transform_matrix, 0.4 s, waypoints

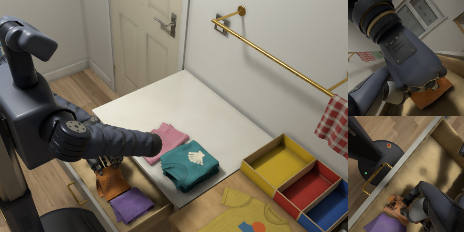R 233 -45 778, 0 -72 -69, 0 69 -72, 5, tips 14 31 125, 20 52 125, 5 51 126, -13 48 122, -28 49 109. L 314 -46 778, 0 -61 -79, 0 79 -61, 5, tips 18 -36 124, 24 -56 127, 2 -55 128, -13 -47 121, -27 -49 109. Base. Camera -204 -979 2095, 49 53 -69, 77 -63 6
right matrix: -1.000 0.000 0.003 0.233 -0.002 0.691 -0.723 -0.045 -0.002 -0.723 -0.691 0.778; gripper: 0.005; thumb: 0.014 0.031 0.125; index: 0.020 0.052 0.125; middle: 0.005 0.051 0.126; ring: -0.013 0.048 0.122; little: -0.028 0.049 0.109
left matrix: -1.000 -0.005 -0.001 0.314 -0.003 0.793 -0.610 -0.046 0.004 -0.610 -0.793 0.778; gripper: 0.005; thumb: 0.018 -0.036 0.124; index: 0.024 -0.056 0.127; middle: 0.002 -0.055 0.128; ring: -0.013 -0.047 0.121; little: -0.027 -0.049 0.109
base: 0.000 0.000 0.000

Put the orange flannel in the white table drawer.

right matrix: -1.000 0.000 0.004 0.228 -0.002 0.693 -0.721 -0.016 -0.003 -0.721 -0.693 0.756; gripper: 0.000; thumb: 0.017 0.055 0.117; index: 0.020 0.040 0.121; middle: 0.004 0.043 0.122; ring: -0.013 0.047 0.122
left matrix: -1.000 -0.003 0.001 0.309 -0.003 0.817 -0.577 -0.016 0.001 -0.577 -0.817 0.756; gripper: 0.000; thumb: 0.017 -0.056 0.116; index: 0.020 -0.040 0.121; middle: 0.004 -0.044 0.122; ring: -0.013 -0.048 0.121
